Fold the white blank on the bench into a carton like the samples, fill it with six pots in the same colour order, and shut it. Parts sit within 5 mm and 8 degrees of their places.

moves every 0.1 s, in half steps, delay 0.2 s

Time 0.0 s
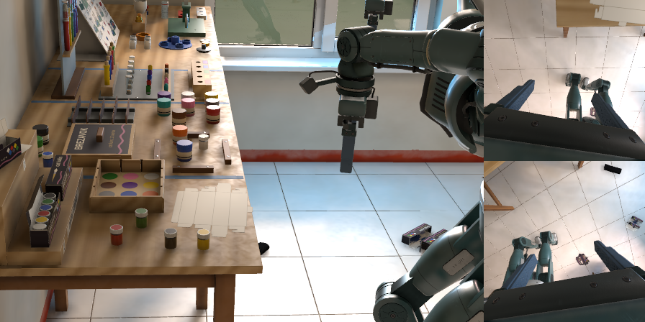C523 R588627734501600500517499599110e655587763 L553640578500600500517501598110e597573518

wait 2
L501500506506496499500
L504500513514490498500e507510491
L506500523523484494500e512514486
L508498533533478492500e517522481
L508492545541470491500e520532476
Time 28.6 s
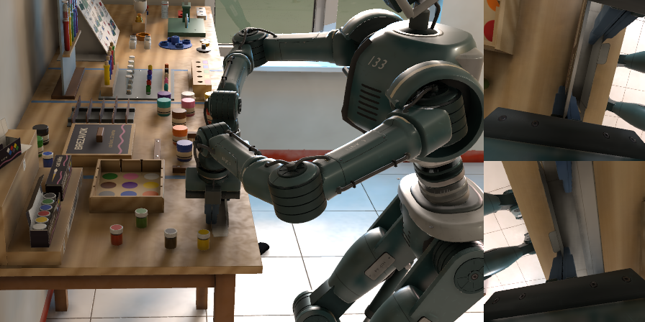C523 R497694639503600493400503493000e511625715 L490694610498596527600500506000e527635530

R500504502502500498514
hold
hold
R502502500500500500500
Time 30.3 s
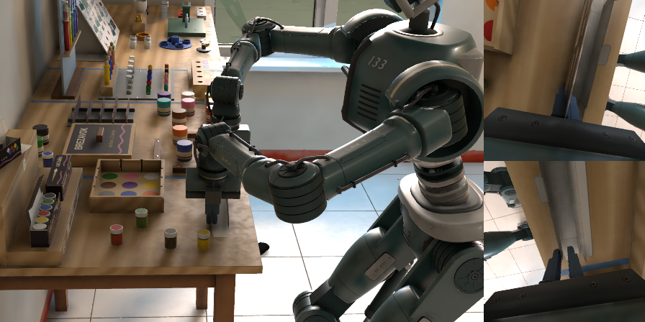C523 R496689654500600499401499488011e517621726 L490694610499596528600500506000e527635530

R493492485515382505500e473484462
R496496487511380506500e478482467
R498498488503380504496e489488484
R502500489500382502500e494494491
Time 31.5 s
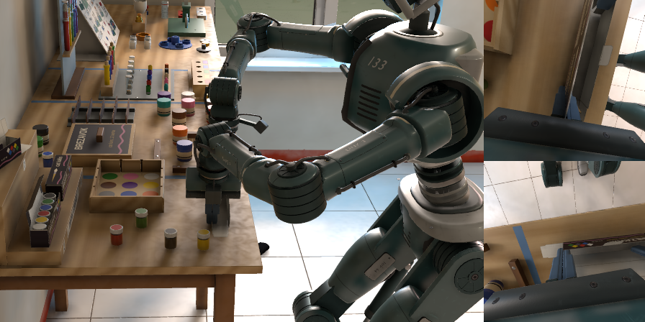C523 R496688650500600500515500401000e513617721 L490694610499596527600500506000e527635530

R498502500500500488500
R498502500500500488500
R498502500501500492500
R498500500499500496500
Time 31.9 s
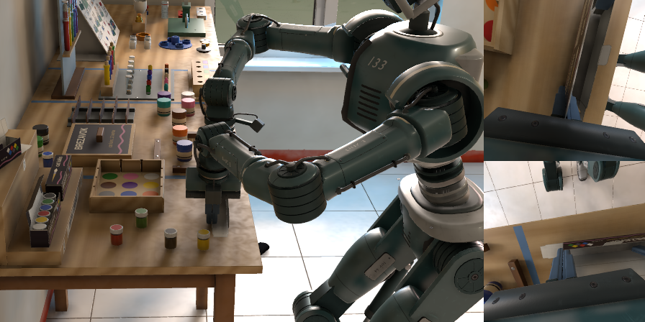C523 R495689650506600500514499401000e513618720 L490694610499596527600500506000e527635530

hold
hold
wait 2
R500500500500500500512
hold
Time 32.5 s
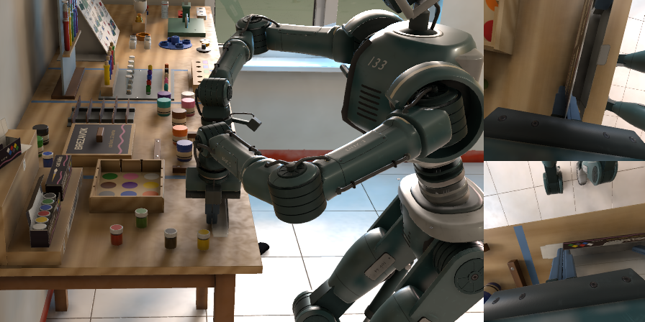C523 R495689650509600500514499401000e512618719 L490694610499596527600500506000e527635530

R500500500
hold
R498488500499502506500
R496468501500508514500
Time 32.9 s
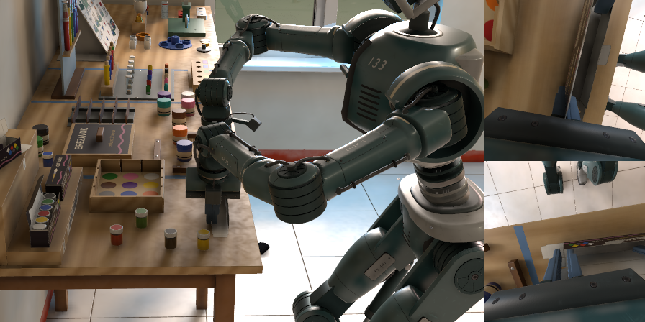C523 R495689650509600500514499401012e512618719 L490694609499596528600500506000e527635530

R498462511501534516500
R506480525501570508500
R506496537500598502500
R497502539500608500500e519496529
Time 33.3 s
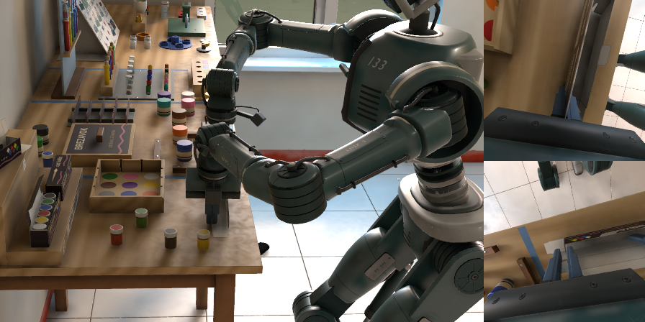C523 R495683651500600500498500400012e513616721 L490694609499596528600500506000e527635530

R483500531500612500500
R471500521500616498500
R471500507500614498504
R477500496500612498500
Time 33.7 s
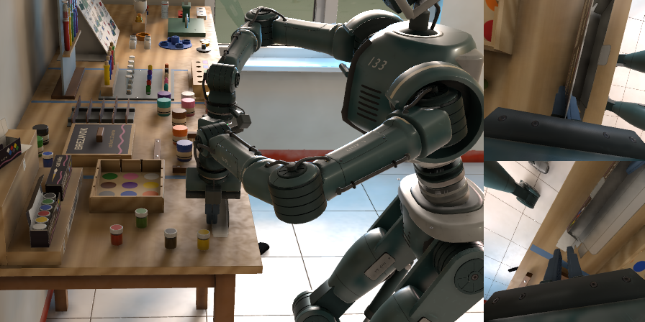C523 R493683658499600500428499430012e518615728 L490694610499596528600500506000e527635530

R486500480500588500500
R497500468500546500500e480500469
R515500469e486494480
R540500483
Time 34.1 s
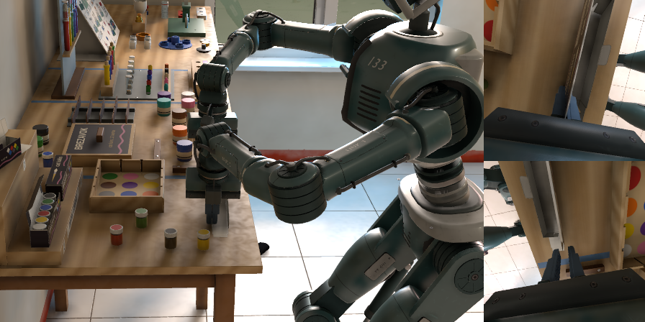C523 R489683656500600500400500492016e516617726 L490694610499596527600500506000e527635530

R546502486
R528500473
R505500469
R491500481
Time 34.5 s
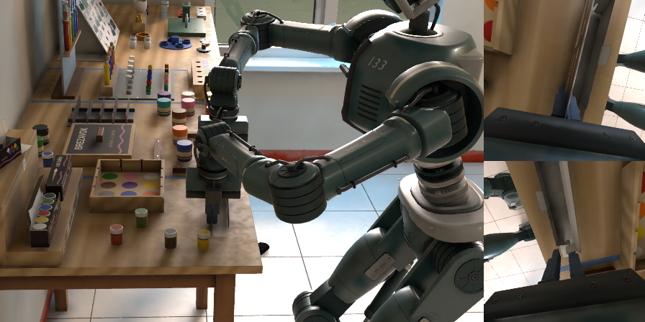C523 R496683652499600500400499494016e515617724 L490694610499596527600500506000e527635530

R487500496
R492500499
R495500515
R491500540
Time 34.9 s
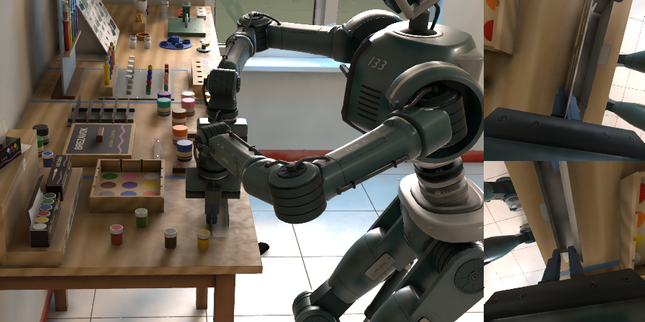C523 R494683648500600500400500494016e513617720 L490694610498596527600500506000e527635530

R482502548
R472506525
R474514500
R485530495
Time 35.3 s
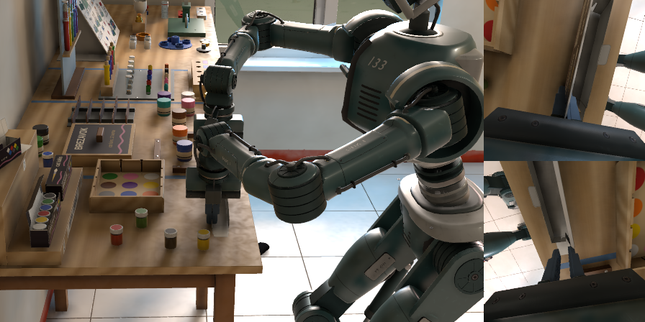C523 R492683655500600500400500494016e516617725 L490694610499596527600500506000e527635530

R499532494500526500496e494508489
R508518490500570498500
R512504488500604500500
R514500489500614500500
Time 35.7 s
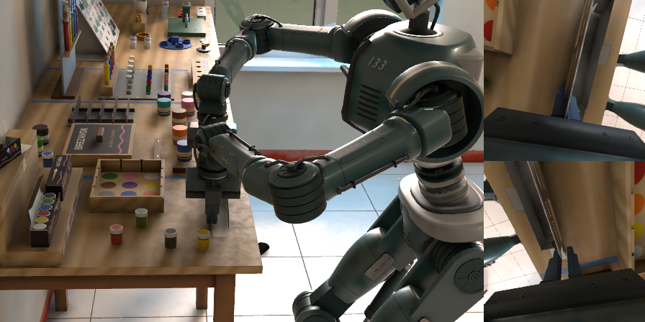C523 R489688654500600500400500500012e515619723 L490694610499596527600500506000e527635530

R510500490500616500497
R506500489498618502500e497504494
R504500489497616505497
R500498488495614507500
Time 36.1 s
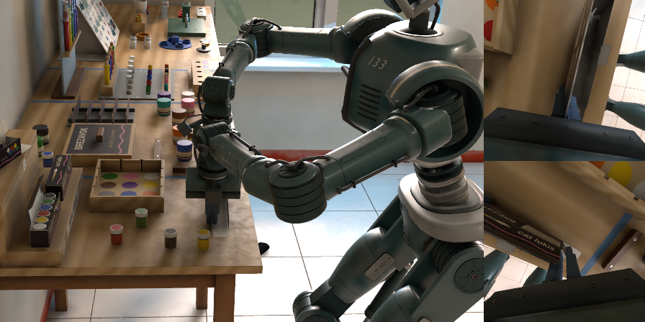C523 R492689652499600500436500577008e514621722 L490694610499596528600500506000e527635530

R499500492497588505507
R497500496498546502500
R500500498498514500500
R500502500500502500495
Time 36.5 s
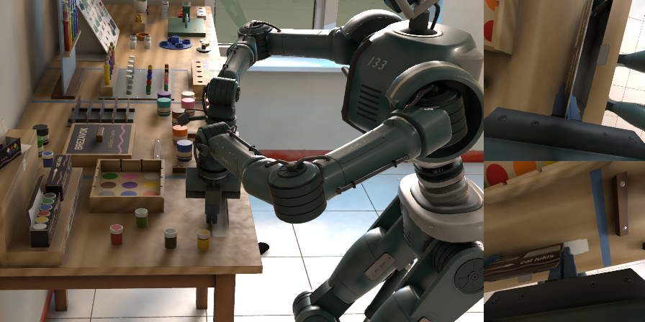C523 R492689650495600500501500600005e514623721 L490694610498596527600500506000e527635530

R500502500500502500500
hold
hold
hold
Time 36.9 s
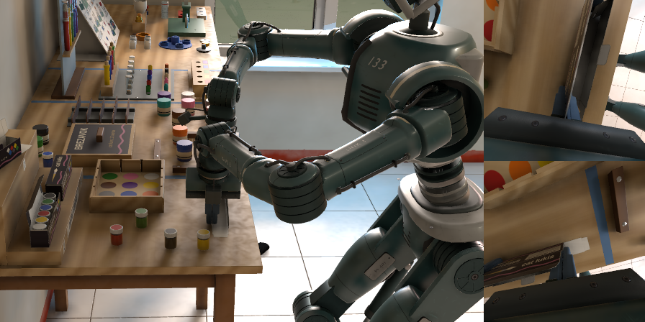C523 R492689650494600500504500600000e514623721 L490694610498596527600500506000e527635530

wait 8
R498502500500500500512
hold
hold
hold
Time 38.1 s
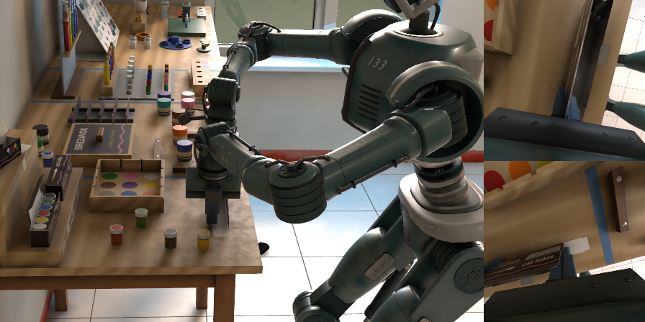C523 R492689650495600500504500600005e514623721 L490694610498596527600500506000e527635530

R504488499499494496500
R508466501501486492500
R508460521484484491488
R505476554454488492500e579500606
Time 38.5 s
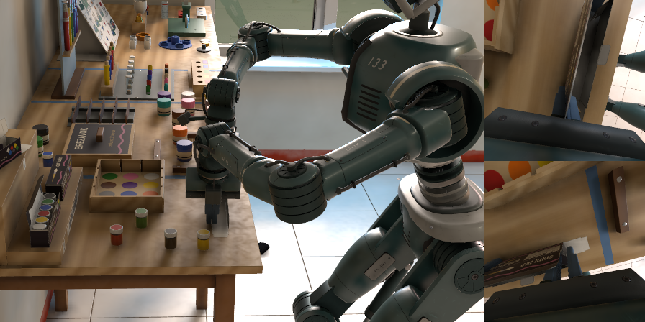C523 R492688650496600500502500600012e514623721 L490694610499596528600500506000e527635530

R503494562448494495500
R501498538469498499500
hold
R498500498
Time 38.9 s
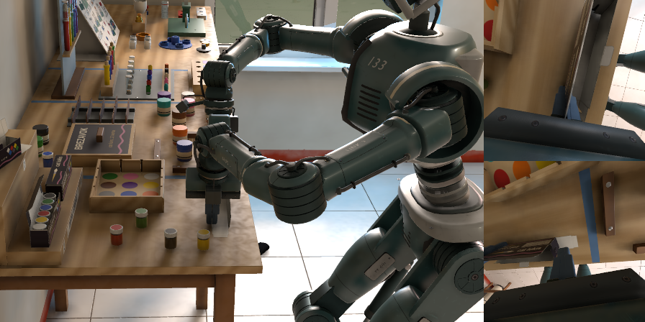C523 R493683658502597476495524597000e526622737 L490694610499596527600500506000e527635530

hold
hold
hold
R500502522482502499500 L500496500514500502500
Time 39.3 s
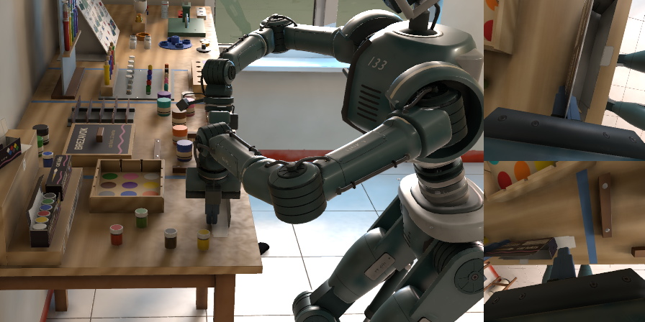C523 R493683659502596473494528596000e528622739 L490694610499596527600500506000e527635530

R499508543465502498500 L500492500527500501500
R501522538457502497500 L502492498524500500500
R499534516459500499500 L500494498518500501500
R498530490472500501500
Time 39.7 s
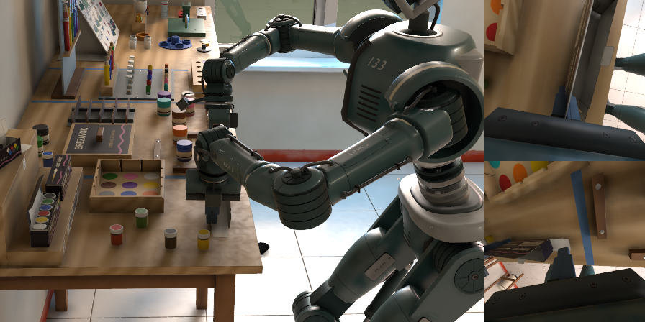C523 R493684663503592461495539592000e535623745 L490693609498593536600500506000e530637527

R500514476486502500500
R502492475
R502478486500500500500
R501484494498500500500 L500502502494500499500
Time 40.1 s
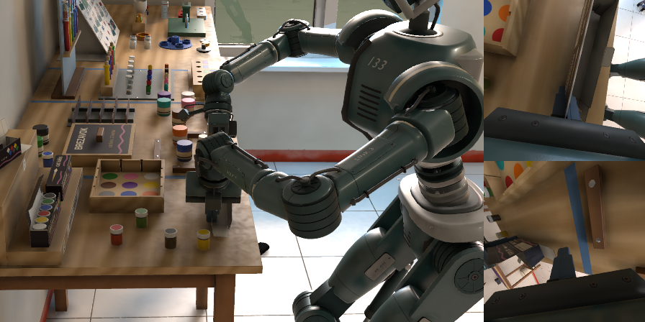C523 R493689663503582443496557582000e541627748 L490692609497590543600500506000e533638524

R499500494 L500504502486500498500
R499510494498500498500 L500506502482500499500
R500508490 L500506500482500499500
R502504487496500501500 L500504500484500501500
